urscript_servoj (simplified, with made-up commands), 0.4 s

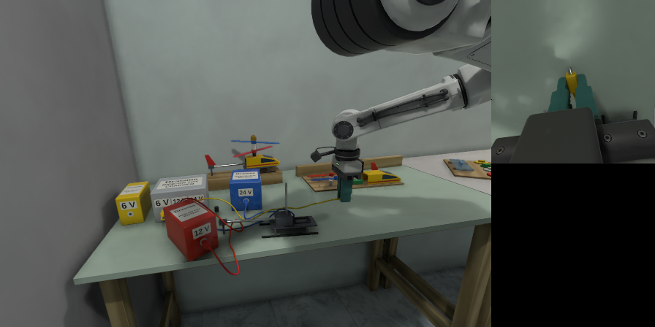R joints 115 84 -122 128 62 -69 149, 524 -345 57, 2 -3 -100, -77 64 -3, 12. Torso joints 468. Base. Camera 210 300 369, 74 -61 -28, -65 -76 -6
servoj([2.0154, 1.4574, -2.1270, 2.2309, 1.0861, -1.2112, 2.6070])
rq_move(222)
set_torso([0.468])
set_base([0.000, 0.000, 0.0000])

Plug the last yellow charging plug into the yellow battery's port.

servoj([1.9704, 1.5864, -1.9621, 2.3942, 1.1683, -1.2725, 2.6459])
rq_move(254)
set_base([0.000, 0.000, -0.0001])
